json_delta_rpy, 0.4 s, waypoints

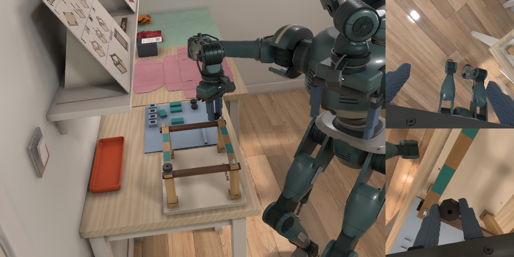R 383 -245 195, 0 0 -100, 99 12 0, 27. L 450 214 398, 0 0 -100, 0 -100 0, 110. Base. Camera 1086 547 840, -51 -66 -55, -76 65 -8

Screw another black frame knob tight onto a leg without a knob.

{"right": {"position": {"x": 67.0, "y": 127.6, "z": -1.3}, "rotation": {"roll": 0.3, "pitch": -0.5, "yaw": 24.1}, "grip": 0.00}, "left": {"position": {"x": 0.0, "y": 0.3, "z": -0.3}, "rotation": {"roll": -0.1, "pitch": 0.0, "yaw": 0.0}}, "base": {"forward": 0.1, "left": -0.1, "turn_left": 0.0}}
